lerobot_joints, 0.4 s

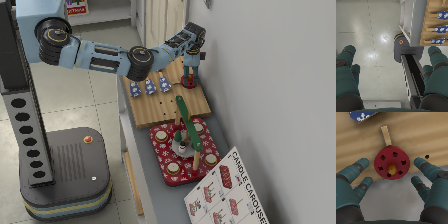R joints 74 17 -85 58 77 -82 -35, 579 -113 72, 0 0 -100, 24 97 0, 70, tips 19 -43 131, 19 43 131, -19 43 131, -19 -43 131. L joints 110 65 -89 117 -74 103 -37, 402 255 320, 0 0 -100, 0 -100 0, 112, tips 19 66 131, 19 -66 131, -19 -66 131, -19 66 131. Torso joints 726. Base. Camera 125 -1450 1475, 17 63 -76, 97 -22 4
{"right_j1.pos": 74.2, "right_j2.pos": 17.0, "right_j3.pos": -85.4, "right_j4.pos": 57.5, "right_j5.pos": 77.1, "right_j6.pos": -81.6, "right_j7.pos": -35.4, "right_grip.pos": 63, "right_thumb_x.pos": 18.6, "right_thumb_y.pos": -43.5, "right_thumb_z.pos": 130.9, "right_index_x.pos": 18.6, "right_index_y.pos": 43.1, "right_index_z.pos": 131.0, "right_middle_x.pos": -18.6, "right_middle_y.pos": 43.1, "right_middle_z.pos": 130.9, "right_ring_x.pos": -18.6, "right_ring_y.pos": -43.5, "right_ring_z.pos": 131.3, "left_j1.pos": 110.2, "left_j2.pos": 65.4, "left_j3.pos": -88.9, "left_j4.pos": 116.7, "left_j5.pos": -73.6, "left_j6.pos": 103.4, "left_j7.pos": -36.7, "left_grip.pos": 100, "left_thumb_x.pos": 18.6, "left_thumb_y.pos": 66.1, "left_thumb_z.pos": 131.0, "left_index_x.pos": 18.6, "left_index_y.pos": -66.1, "left_index_z.pos": 131.0, "left_middle_x.pos": -18.6, "left_middle_y.pos": -66.1, "left_middle_z.pos": 131.0, "left_ring_x.pos": -18.6, "left_ring_y.pos": 66.1, "left_ring_z.pos": 131.0, "t1.pos": 726.2, "forward.pos": 0.0, "left.pos": 0.0, "turn_left.pos": 0.0}

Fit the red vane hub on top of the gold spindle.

{"right_j1.pos": 71.5, "right_j2.pos": 15.3, "right_j3.pos": -85.9, "right_j4.pos": 54.0, "right_j5.pos": 75.8, "right_j6.pos": -78.5, "right_j7.pos": -36.7, "right_grip.pos": 63, "right_thumb_x.pos": 18.6, "right_thumb_y.pos": -43.0, "right_thumb_z.pos": 130.5, "right_index_x.pos": 18.6, "right_index_y.pos": 43.1, "right_index_z.pos": 130.9, "right_middle_x.pos": -18.6, "right_middle_y.pos": 43.4, "right_middle_z.pos": 130.9, "right_ring_x.pos": -18.6, "right_ring_y.pos": -44.1, "right_ring_z.pos": 131.2, "left_j1.pos": 110.2, "left_j2.pos": 65.5, "left_j3.pos": -88.9, "left_j4.pos": 116.7, "left_j5.pos": -73.5, "left_j6.pos": 103.4, "left_j7.pos": -36.7, "left_grip.pos": 100, "left_thumb_x.pos": 18.6, "left_thumb_y.pos": 66.1, "left_thumb_z.pos": 131.0, "left_index_x.pos": 18.6, "left_index_y.pos": -66.1, "left_index_z.pos": 131.0, "left_middle_x.pos": -18.6, "left_middle_y.pos": -66.1, "left_middle_z.pos": 131.0, "left_ring_x.pos": -18.6, "left_ring_y.pos": 66.1, "left_ring_z.pos": 131.0, "t1.pos": 726.2, "forward.pos": -0.1, "left.pos": 0.0, "turn_left.pos": 0.0}
